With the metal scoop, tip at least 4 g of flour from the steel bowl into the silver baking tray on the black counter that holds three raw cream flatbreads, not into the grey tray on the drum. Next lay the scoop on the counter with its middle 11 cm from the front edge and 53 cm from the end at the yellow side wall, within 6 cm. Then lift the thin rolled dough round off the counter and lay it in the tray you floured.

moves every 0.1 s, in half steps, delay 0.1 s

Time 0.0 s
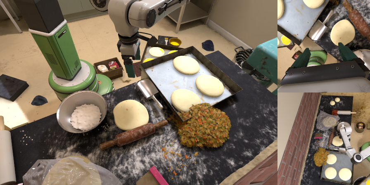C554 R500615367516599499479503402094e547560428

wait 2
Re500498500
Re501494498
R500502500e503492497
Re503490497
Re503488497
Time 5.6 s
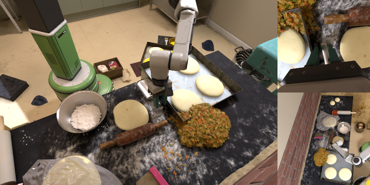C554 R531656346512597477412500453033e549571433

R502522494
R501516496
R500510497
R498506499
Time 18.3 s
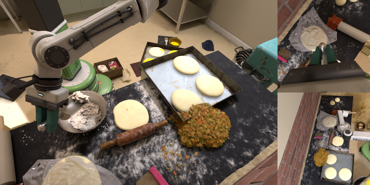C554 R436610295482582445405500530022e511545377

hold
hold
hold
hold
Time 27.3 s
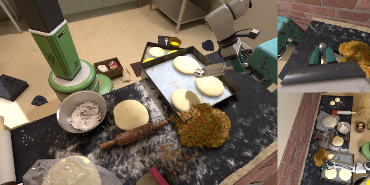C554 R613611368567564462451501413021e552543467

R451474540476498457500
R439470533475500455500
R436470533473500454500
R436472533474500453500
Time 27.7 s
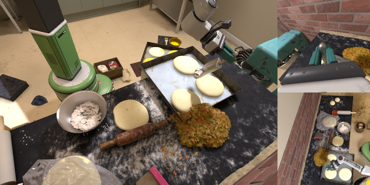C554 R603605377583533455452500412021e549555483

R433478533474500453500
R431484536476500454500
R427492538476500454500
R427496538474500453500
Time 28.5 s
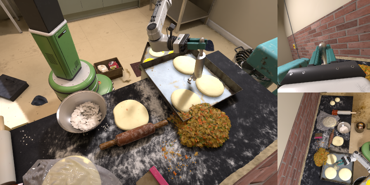C554 R573600393580459457452499412021e534591497

R459504521489500475500
R478502511495500488500
hold
hold
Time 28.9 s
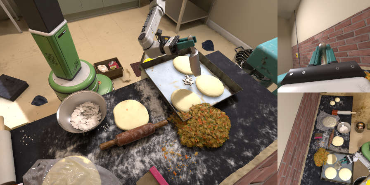C554 R566601397573445460452500412021e531595497

R501500498498500499500
hold
hold
hold
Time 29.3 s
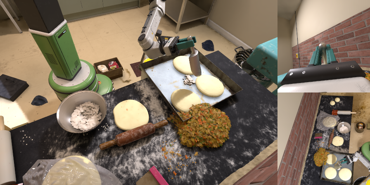C554 R566601397573444460452500412021e531596497

hold
hold
hold
hold
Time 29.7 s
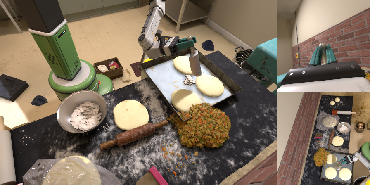C554 R566601397573444460452500412021e531596497

hold
hold
hold
hold
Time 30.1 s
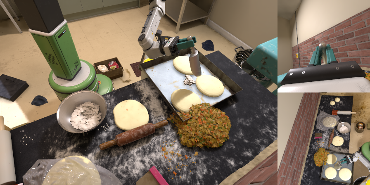C554 R566601397573444460452500412021e531596497

hold
hold
hold
hold
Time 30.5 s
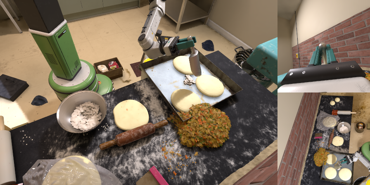C554 R566601397573444460452500412021e531596497

hold
hold
hold
hold
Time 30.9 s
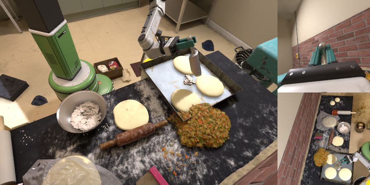C554 R566601397573444460452500412021e531596497

hold
hold
hold
hold
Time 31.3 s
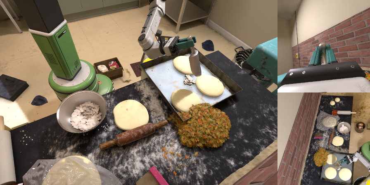C554 R566601397573444460452500412021e531596497

hold
hold
hold
hold
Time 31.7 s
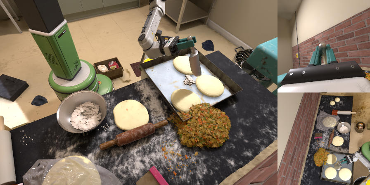C554 R566601397573444460452500412021e531596497

hold
hold
hold
hold
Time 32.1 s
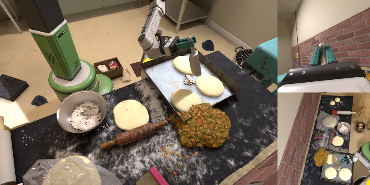C554 R566601397573444460452500412021e531596497

hold
hold
hold
hold
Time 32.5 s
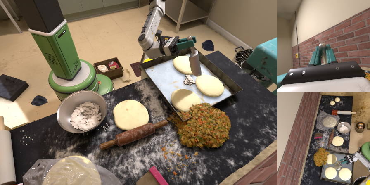C554 R566601397573444460452500412021e531596497

hold
hold
hold
hold
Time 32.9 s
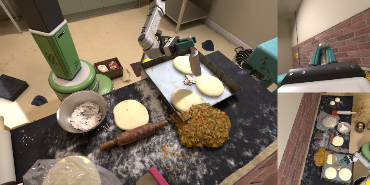C554 R566601397573444460452500412021e531596497

hold
hold
hold
hold
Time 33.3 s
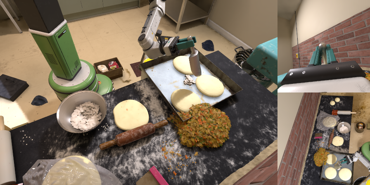C554 R566601397573444460452500412021e531596497

hold
hold
hold
hold
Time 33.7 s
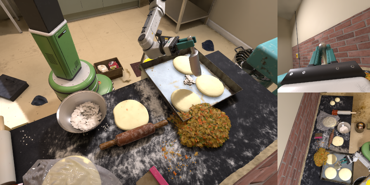C554 R566601397573444460452500412021e531596497

hold
hold
hold
hold
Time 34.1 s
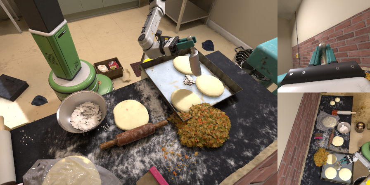C554 R566601397573444460452500412021e531596497

hold
hold
hold
hold
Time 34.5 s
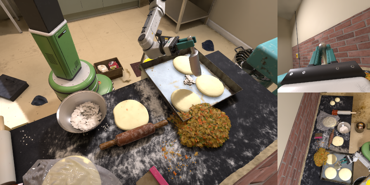C554 R566601397573444460452500412021e531596497

hold
hold
hold
hold
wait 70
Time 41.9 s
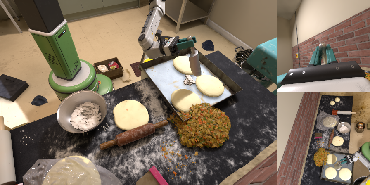C554 R566601397573444460452500412021e531596497

hold
hold
hold
hold
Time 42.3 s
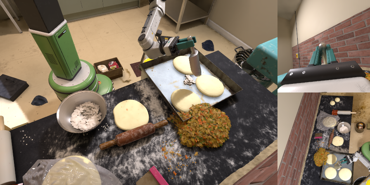C554 R566601397573444460452500412021e531596497

hold
hold
hold
hold
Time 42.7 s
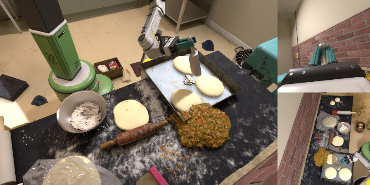C554 R566601397573444460452500412021e531596497

hold
hold
hold
hold
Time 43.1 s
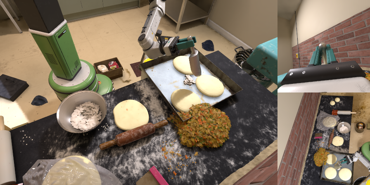C554 R566601397573444460452500412021e531596497

hold
hold
hold
hold
hold
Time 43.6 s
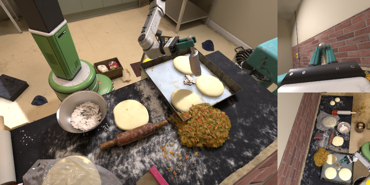C554 R566601397573444460452500412021e531596497

hold
hold
hold
hold
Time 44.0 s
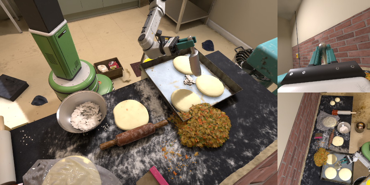C554 R566601397573444460452500412021e531596497

hold
hold
hold
hold
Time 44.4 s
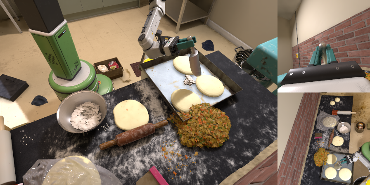C554 R566601397573444460452500412021e531596497

hold
hold
hold
hold
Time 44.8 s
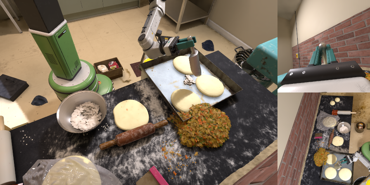C554 R566601397573444460452500412021e531596497

hold
hold
hold
hold
hold
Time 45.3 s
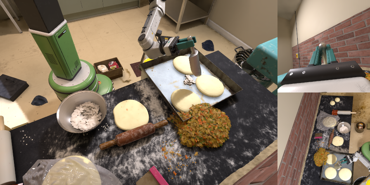C554 R566601397573444460452500412021e531596497

hold
hold
hold
hold
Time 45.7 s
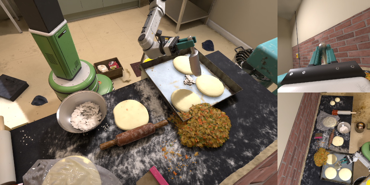C554 R566601397573444460452500412021e531596497

hold
hold
hold
hold
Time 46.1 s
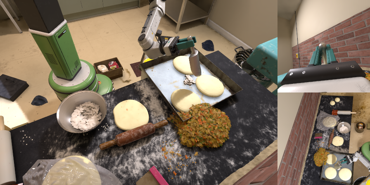C554 R566601397573444460452500412021e531596497

hold
hold
hold
hold
hold
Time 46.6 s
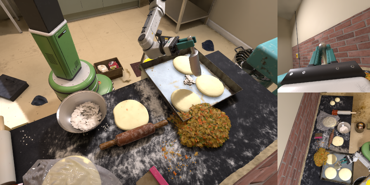C554 R566601397573444460452500412021e531596497

hold
hold
hold
hold
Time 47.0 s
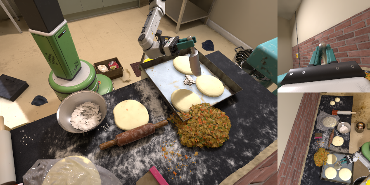C554 R566601397573444460452500412021e531596497

hold
hold
hold
R501498496502500501500
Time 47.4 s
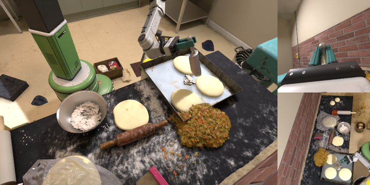C554 R566601397573444460452500412021e531596497

R514492477507500511500
R527484455513502522500
R539474431520502535500
R545470412525504545500e541458464
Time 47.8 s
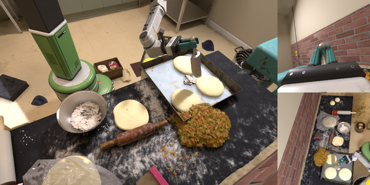C554 R570599390578455457452500412021e536592494

R544468407528506547500e540456455
R541470410527506546500
R528472404528506547500
R507476389528508547500
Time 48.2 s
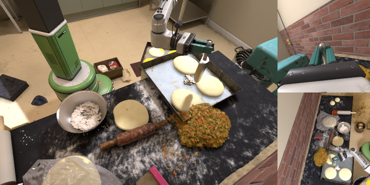C554 R580593371586492449449500414021e546580481

R468482382526510540500
R430494384521510531500
R406502391516510521500
R400506396514510517500
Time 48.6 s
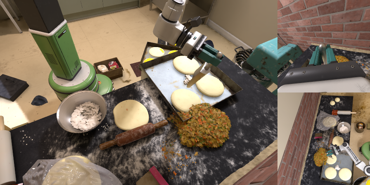C554 R571591347580524445443501418021e552570455

R399508400513510516500
R399508400513510516500
R394508402511510515500
R392508405511512515500
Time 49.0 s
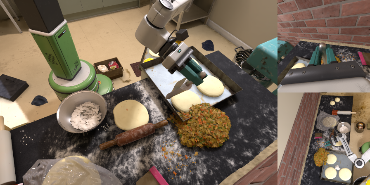C554 R549592325572538442437502422021e548569428

R386510412511512515500e457484386
R382508420511512515500e452478392
R376508428513512513500
R372510435513512513500
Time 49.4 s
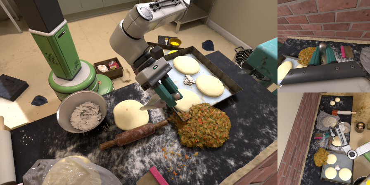C554 R525594307563551441431501428021e538566405

R367512444511512512500
R365512453509510510500
R362512463509510510500
R360512472509512510500
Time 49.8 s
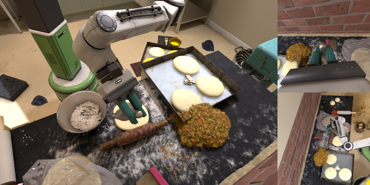C554 R497597295553560441425501434021e522566387

R358514480509512508500
R357514487508510506500
R356514495508510506500
R357514500508510506500
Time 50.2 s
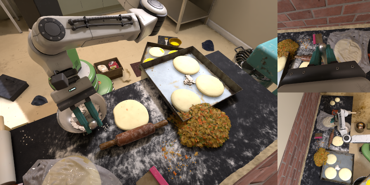C554 R466600291545567441420501440021e505568374

R358514502508512506500
R357514503508512506500
R359520500508510506500
R362528500509510508500
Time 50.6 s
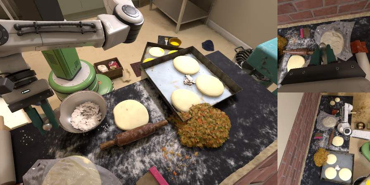C554 R436604292537572442416500446021e484569366

R390550497515508510500
R425574493519506511500
R465594489523504514500
R490600487523502516500
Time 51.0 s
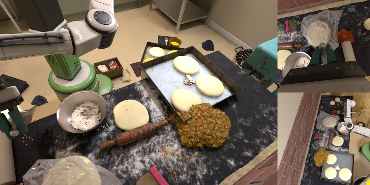C554 R417614291531580448413501450021e470572364

R507604485524502515500
R510604485523502514500
R510596488523500514500
R509584489518500513500
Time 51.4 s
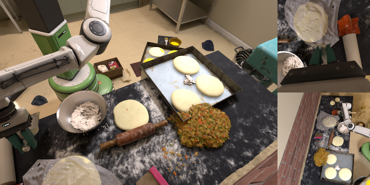C554 R416638288521591464413500451021e463582367

R508568491514500509500
R507554495511500506500
R504542495508500506500
R504540495506500505500
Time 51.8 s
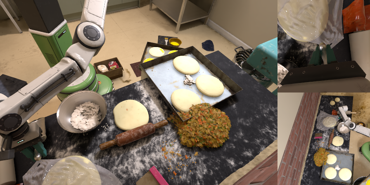C554 R417652286515595473413500451021e457584367

R503538497506500502500
R501536498504500501521
R501524498
hold
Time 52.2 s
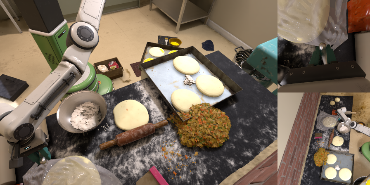C554 R418660285513597478413500451022e452584368

hold
hold
hold
hold
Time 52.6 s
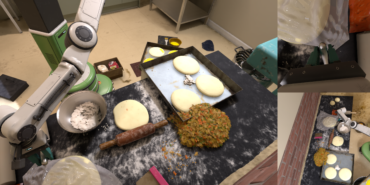C554 R418660285513597477413500451040e452584368

hold
hold
hold
hold
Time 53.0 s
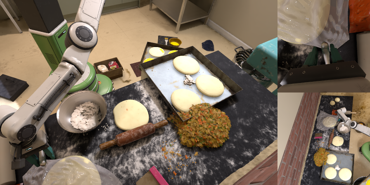C554 R418660285513597477413500451043e452584368

hold
hold
hold
hold
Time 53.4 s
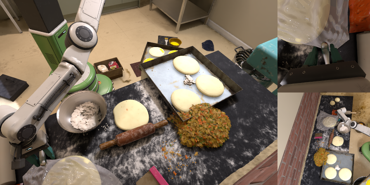C554 R418660285513597477413500451043e452584368

hold
hold
hold
hold
